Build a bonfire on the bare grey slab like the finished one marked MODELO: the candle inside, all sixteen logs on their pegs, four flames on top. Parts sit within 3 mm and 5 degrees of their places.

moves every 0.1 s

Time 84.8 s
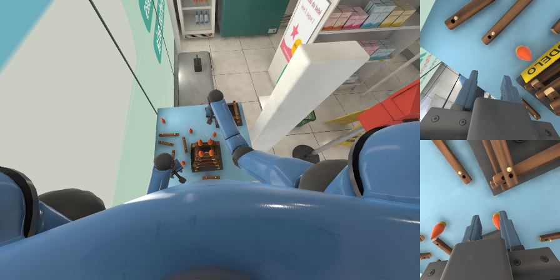C565 R507696362500600500599500483033e537643289 L454700284500600500581500559042e440649206

R494505485500504500500
R497502493
hold
hold
hold
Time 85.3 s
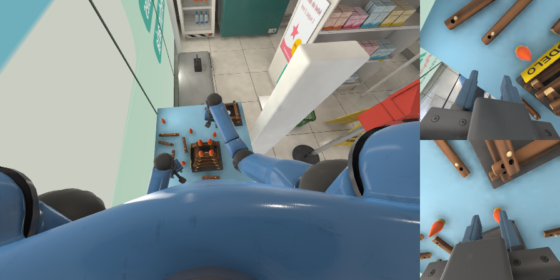C565 R506697359500600500598500481033e537645286 L454700284500600500581500559042e440649206

B500500506
B499500518
B498501532
B497501544
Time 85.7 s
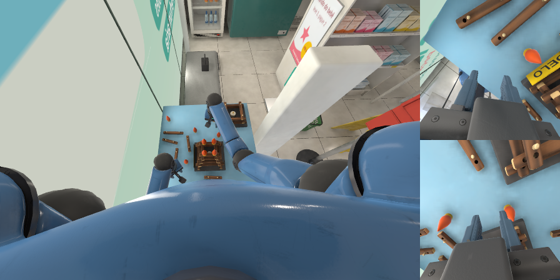C565 R506697359500600500598500481033e538645285 L454700284499600500581500559042e439649207

B496501555
B495501564
B495502569
B496501570
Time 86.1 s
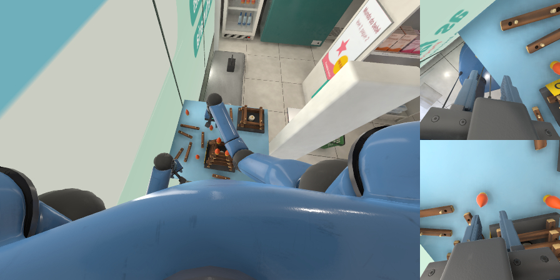C565 R506697359500600500598500481033e539645285 L454700284500600500581500559042e440649208

B496501568
B496501564
B496501557
B497501546
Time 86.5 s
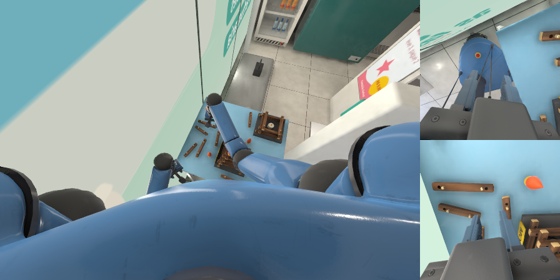C565 R506697359500600500598500481033e538645285 L454700284500600500581500559042e440649207

B498501533
B499500520
hold
hold
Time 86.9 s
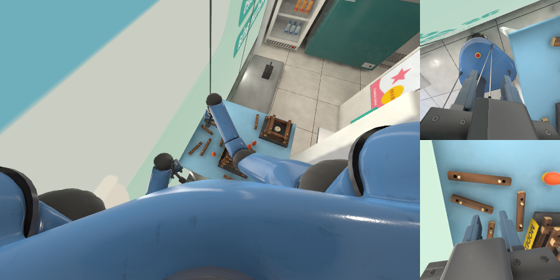C565 R506697359500600500598500481033e537645286 L454700284500600500581500559042e440649206

hold
hold
hold
R495503490500503500500
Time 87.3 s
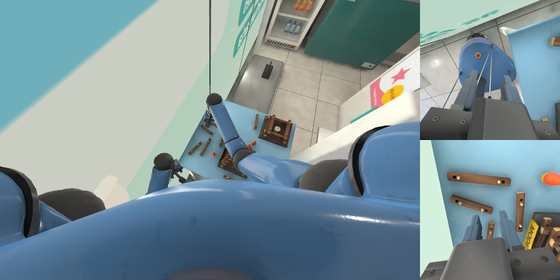C565 R506697359500600500598500480033e537645286 L454700284500600500581500559042e440649206

R490507478500506500500
R484512465500509500500
R479516455500512500500
R477518452500513500500
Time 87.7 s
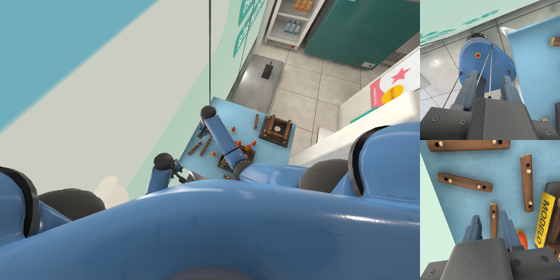C565 R498703342500600500594500465033e538649275 L454700284500600500581500559042e440649206

R479517456500512500500
R484513466500509500500
R490508478500506501500
R495504490499503501500
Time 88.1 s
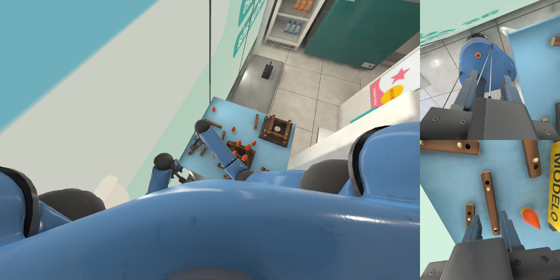C565 R492708329500600501588500453033e540652266 L454700284500600500581500559042e440649206

hold
hold
R500499500500500500500
R500501499
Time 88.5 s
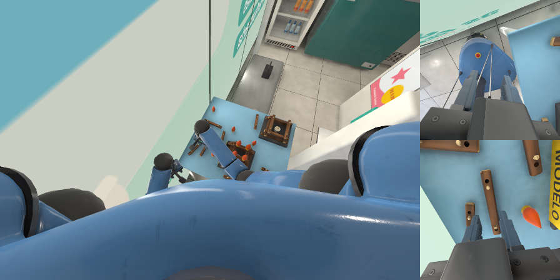C565 R492708329500600500588500453033e540652265 L454700284500600500581500559042e440649206

R502508498
R503516497500501500500
R502519498
R502518498
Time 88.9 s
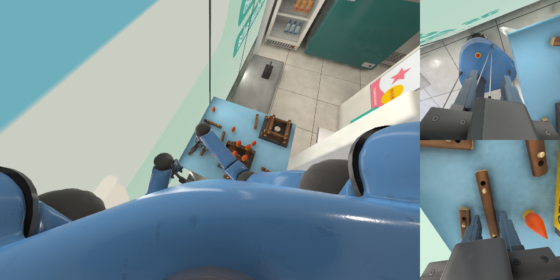C565 R492715328500600500588500452033e540652265 L454700284500600500581500559042e440649206

R501511499
R500505500500500500467
hold
hold
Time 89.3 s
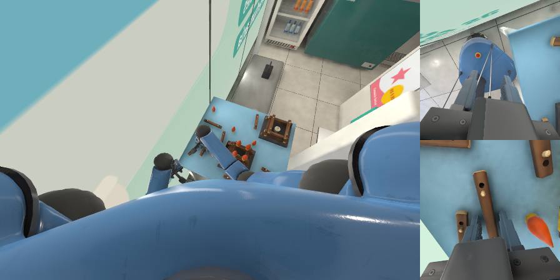C565 R493718328500600500588500452033e541652265 L454700284500600500581500559042e440649206

hold
hold
hold
R501498500
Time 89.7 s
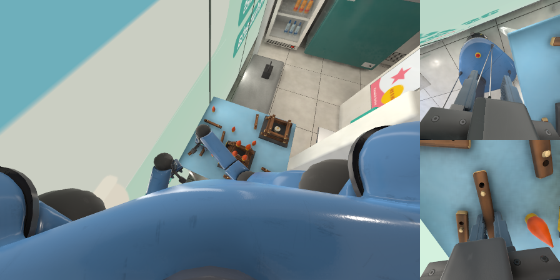C565 R493718328500600500588500452017e541652265 L454700284500600500581500559042e440649206

R505491503500498500500
R510483509500495500500
R518474516500491500500
R527468524500487500500
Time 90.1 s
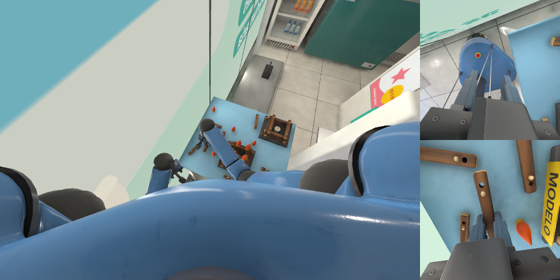C565 R499708333500600500592501462017e542652265 L454700284500600500581500559042e440649206

R536471529500483500500
R541477531500481499500
R545480530500480499500
R547482528500480499500
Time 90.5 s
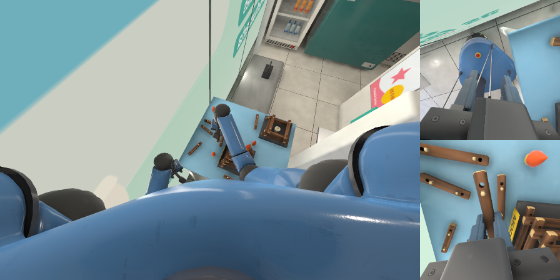C565 R518698346499600500600501491017e544651271 L454700284500600500581500559042e440649206

R549485525500480499500
R551488522500479499500
R554492518500479499500
R555495514500479499500
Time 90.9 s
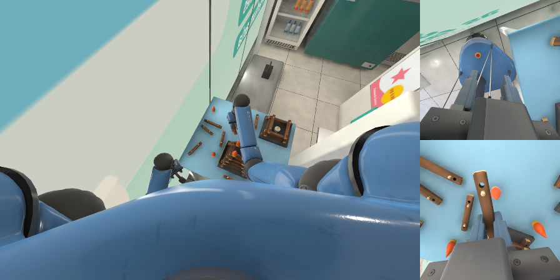C565 R541694355500600500597500523017e549650277 L454700284500600500581500559042e440649206

R556497509500479499500
R557498506500478500500
R557498501500478500500
R557499496500479499500
